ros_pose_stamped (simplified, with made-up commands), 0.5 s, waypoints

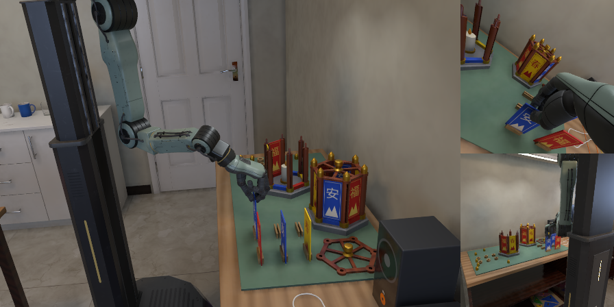R 484 -205 161, 8 0 -100, 100 -4 8, 0, tips 19 46 148, 31 63 150, 8 64 149, -14 49 72. Base. Camera 394 -1309 774, 2 93 -38, 100 -5 -7
pose: {position: {x: 0.4843, y: -0.2049, z: 0.1605}, orientation: {x: 0.720, y: 0.693, z: 0.028, w: 0.030}}
gripper: {position: 0.0000}
thumb: {thumb_x: 0.0195, thumb_y: 0.0463, thumb_z: 0.1479}
index: {index_x: 0.0308, index_y: 0.0627, index_z: 0.1499}
middle: {middle_x: 0.0081, middle_y: 0.0642, middle_z: 0.1490}
ring: {ring_x: -0.0136, ring_y: 0.0486, ring_z: 0.0725}
base: {forward: 0.0000, left: 0.0000, turn_left: 0.000}

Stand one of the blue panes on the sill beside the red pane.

pose: {position: {x: 0.4988, y: -0.1762, z: 0.2486}, orientation: {x: 0.691, y: 0.721, z: 0.029, w: 0.025}}
thumb: {thumb_x: 0.0225, thumb_y: 0.0686, thumb_z: 0.1394}
index: {index_x: 0.0279, index_y: 0.0509, index_z: 0.1451}
middle: {middle_x: 0.0071, middle_y: 0.0545, middle_z: 0.1445}
ring: {ring_x: -0.0136, ring_y: 0.0503, ring_z: 0.0684}
base: {forward: 0.0000, left: 0.0000, turn_left: 0.001}
